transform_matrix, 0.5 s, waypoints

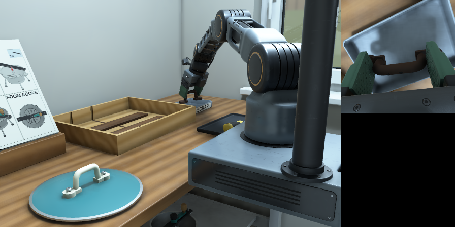R 584 -451 77, 40 -11 -91, -25 -97 1, 71. Base. Camera -207 797 368, 56 -79 -25, -81 -58 -1
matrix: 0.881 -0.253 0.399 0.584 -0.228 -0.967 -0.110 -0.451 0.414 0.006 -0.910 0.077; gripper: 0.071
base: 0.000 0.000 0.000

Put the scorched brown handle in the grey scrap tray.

matrix: 0.877 -0.253 0.408 0.582 -0.231 -0.967 -0.104 -0.456 0.421 -0.003 -0.907 0.060; gripper: 0.061
